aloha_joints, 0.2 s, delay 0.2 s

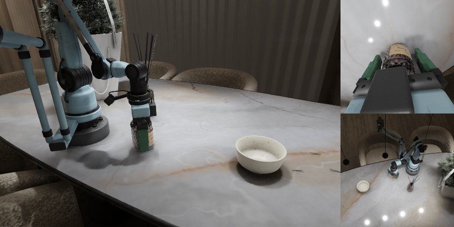R joints 33 1 149 0 90 -33, 195 -130 792, 0 0 -100, 0 -100 0, 94. Camera 189 -744 1141, 14 90 -40, 98 -17 -4
[0.583, 0.020, 2.598, -0.004, 1.569, -0.582, 1.00]

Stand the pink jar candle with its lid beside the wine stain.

[0.583, 0.037, 2.618, -0.004, 1.570, -0.582, 0.57]
